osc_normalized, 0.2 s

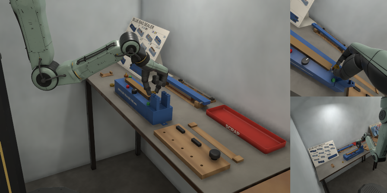R 496 -178 116, 2 2 -100, 100 -5 2, 8, tips 20 36 148, 21 73 150, 8 54 76, -13 51 67. Base. Camera -225 -1154 671, 51 74 -43, 83 -56 2

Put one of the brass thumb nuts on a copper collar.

[0.000, -0.001, -0.019, 0.000, 0.000, 0.000, 1.00, -0.003, -0.020, 0.007, -0.007, 0.021, 0.008, 0.000, 0.000, 0.000, 0.000, 0.000, 0.000, 0.000, 0.000, 0.000]
